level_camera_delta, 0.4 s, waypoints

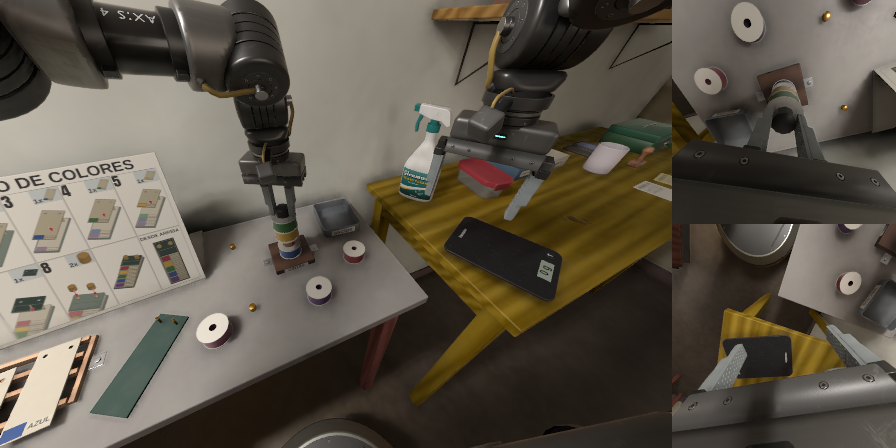R 214 208 300, 0 100 0, -84 0 55, 110. L -116 295 385, 0 100 0, -100 0 9, 30. Base. Camera 446, 0 66 75, 100 0 0

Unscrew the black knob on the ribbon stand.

R500500500 L500498500500529500515 B500500500
